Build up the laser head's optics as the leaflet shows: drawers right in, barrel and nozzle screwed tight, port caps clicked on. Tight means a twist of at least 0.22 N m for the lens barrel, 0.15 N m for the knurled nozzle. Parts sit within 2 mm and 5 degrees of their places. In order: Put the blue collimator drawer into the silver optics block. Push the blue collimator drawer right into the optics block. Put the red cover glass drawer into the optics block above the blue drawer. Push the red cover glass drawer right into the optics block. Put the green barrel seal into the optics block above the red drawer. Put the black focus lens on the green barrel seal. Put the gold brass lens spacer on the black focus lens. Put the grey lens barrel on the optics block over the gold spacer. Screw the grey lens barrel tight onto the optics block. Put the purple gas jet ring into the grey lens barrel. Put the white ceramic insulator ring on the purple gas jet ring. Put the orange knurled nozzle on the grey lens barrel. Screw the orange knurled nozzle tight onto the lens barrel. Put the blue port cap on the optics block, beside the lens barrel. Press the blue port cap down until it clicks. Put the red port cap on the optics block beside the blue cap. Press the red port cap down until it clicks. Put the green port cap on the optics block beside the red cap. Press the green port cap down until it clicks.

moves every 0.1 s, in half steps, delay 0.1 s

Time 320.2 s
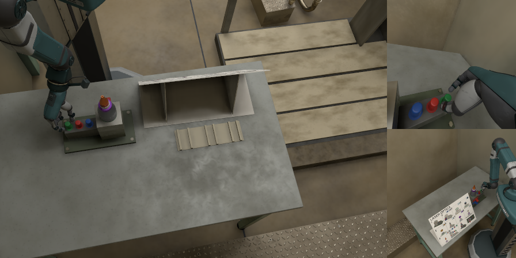C568 R415794365524595479436499423017t515525624i515570625m506543571e410660378

R497490506481530479500
Rm500500502
Rm500500502
R500500500500500500500
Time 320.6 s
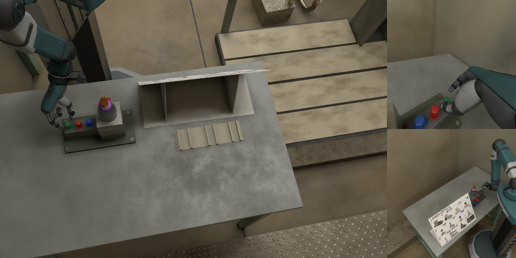C568 R414791366531588465424500435016t515525624i515569626m506543574e409663377

hold
Rt500505500i500494500
hold
Rt500505500i500494500
Rt500504500i501494500
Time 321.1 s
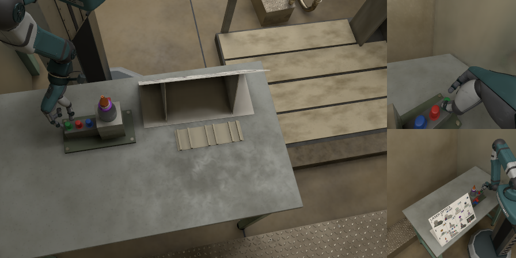C568 R414791366531588465424500435010t515529624i515564626m506543574e409663377

Rt500504500i501494500
Rt500504500i501494500
Rt500504500i501494500
Rt500504500i501494500
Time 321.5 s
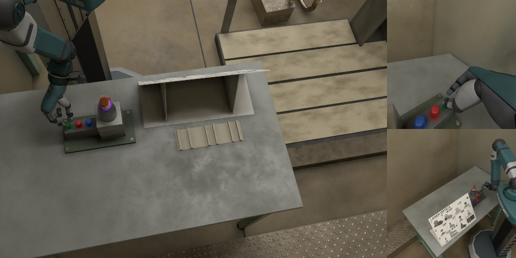C568 R414791366531588465424500435001t516534624i516557626m506543574e409663377

Rt499505500i500494499
Rt500505500
R500502500t500505500
R500506500t500505500i500499500
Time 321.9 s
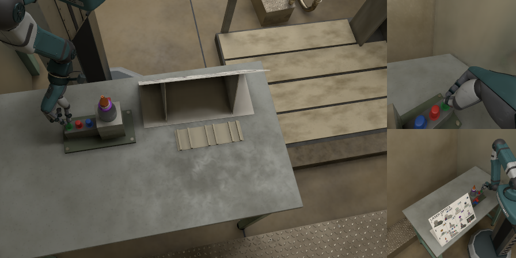C568 R414791366531588465424500435000t515538625i517552625m506543574e409663377

R500508500t500504499i500496499
R500510500t501513495i502486495m500500498
R500510500t502522491i504477490m500500497
R500510500t503527487i505473486m500500497
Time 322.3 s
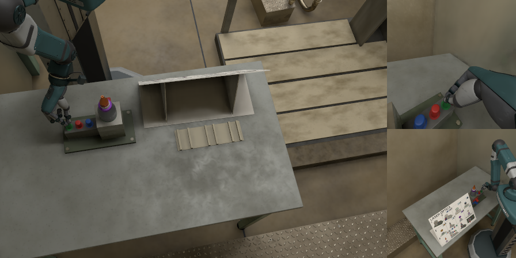C568 R414793366531588465424500435000t515541624i517550625m506543573e409665377

R500512500m500500497
R498516500t502523490i504478489m500500497
R498500498t503527487i505474486m500500497
Rm500500497
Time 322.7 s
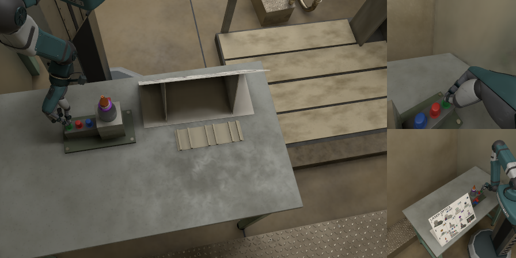C568 R415794366531588465424500435000t515542624i517550625m506543569e409666377

Rt503523490i504476488m500500497
Rt504524489i505476488m500500497
Rt504525488i505475487m500500497
Rt504526488i505474487m500501498
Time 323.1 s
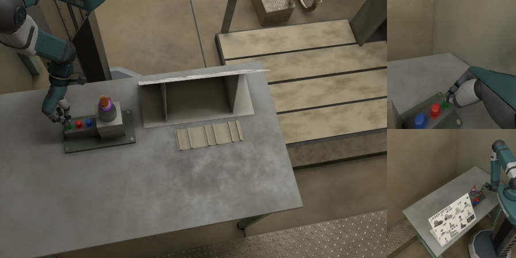C568 R415794366531588465424500435000t514542624i517550625m506543565e409665377

R500500500
R498486500t502512495i502489495m500500502
R496468499t501485501i498518503m500500506
R488448496500504500500t502470502i498532502m500499509
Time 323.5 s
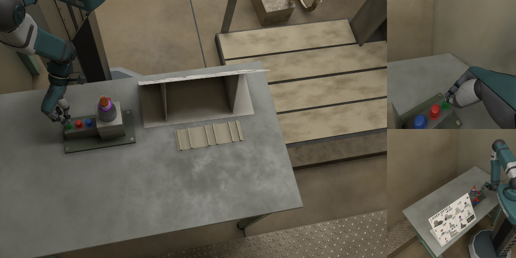C568 R414789366530589465424500435000t515536624i516557626m506544568e409662378

R477432493498506500500t501465501i498533501
R461428489500510500500t500474499i500520498m500500502
R447430487500514500500i500513498m500500502
R447438489500514500500
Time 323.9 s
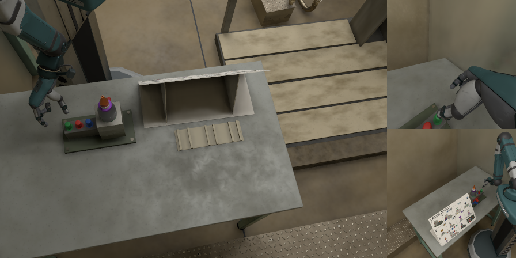C568 R404773363527588462419500442044t515505624i515586626m506543573e406644386

R457452492500510500500
R467464493500508500500
R478476495
R488488498500502500500
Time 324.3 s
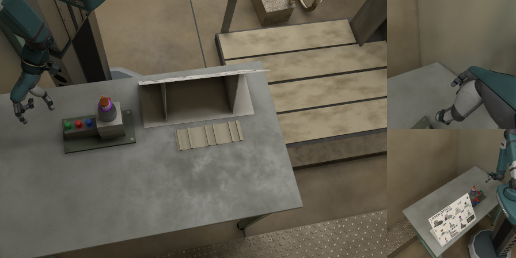C568 R399767361526588460416500446047t515504624i515589626m506543574e404634393

hold
hold
hold
hold
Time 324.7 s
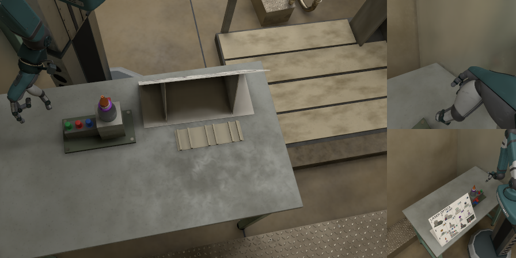C568 R398766361525588460416500446047t515504624i515589626m506543574e404633394

hold
hold
hold
hold
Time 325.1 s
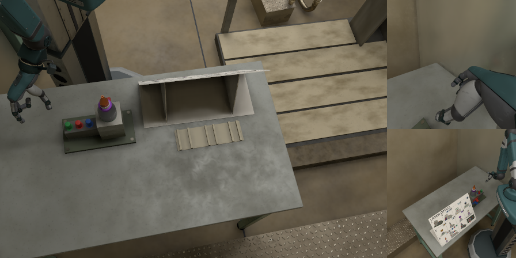C568 R398766362525588460416500446047t515504624i515589626m506543574e404633394

hold
hold
hold
hold
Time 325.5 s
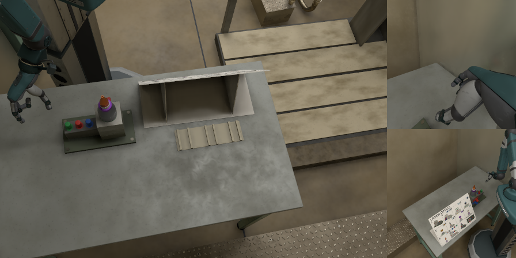C568 R398766362525588460416500446047t515504624i515589626m506543574e404633394

done
